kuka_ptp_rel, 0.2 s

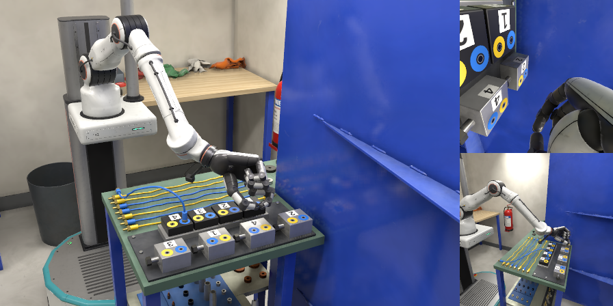R joints -11 53 81 -46 -39 -23, 894 252 134, 88 0 -47, 0 100 1, 0, tips 24 57 153, 28 80 156, 9 62 92, -14 58 82, -31 58 74. Torso joints 590. Base. Camera 1834 -303 787, -82 40 -41, 43 90 2

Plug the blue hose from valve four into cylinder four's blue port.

PTP_REL {A1 -0.08, A2 0.92, A3 0.06, A4 1.45, A5 -0.61, A6 -1.31}
SET_thumb({thumb_x 2.4, thumb_y 12.1, thumb_z -4.8})
SET_index({index_x 2.2, index_y -11.8, index_z -6.3})
SET_middle({middle_x 0.0, middle_y 0.3, middle_z 3.2})
SET_ring({ring_x 0.5, ring_y 0.3, ring_z 3.6})
SET_little({little_x 0.6, little_y -0.3, little_z 3.0})
